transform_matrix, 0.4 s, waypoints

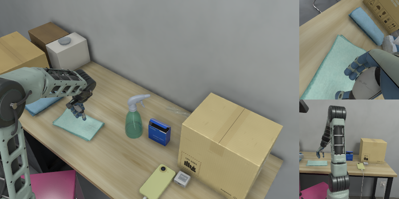R 422 380 84, 20 -19 -96, -65 71 -27, 31, tips 13 17 105, 18 61 105, 3 61 105, -11 61 102, -23 63 92. Camera 618 -476 976, 9 72 -69, 99 -12 0
matrix: -0.731 -0.654 0.196 0.422 -0.683 0.705 -0.192 0.380 -0.013 -0.274 -0.962 0.084; gripper: 0.031; thumb: 0.013 0.017 0.105; index: 0.018 0.061 0.105; middle: 0.003 0.061 0.105; ring: -0.011 0.061 0.102; little: -0.023 0.063 0.092

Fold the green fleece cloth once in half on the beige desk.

matrix: -0.965 -0.247 0.086 0.401 -0.260 0.942 -0.213 0.376 -0.028 -0.228 -0.973 0.091; thumb: 0.013 0.018 0.105; index: 0.018 0.062 0.105; middle: 0.004 0.061 0.105; little: -0.023 0.062 0.092
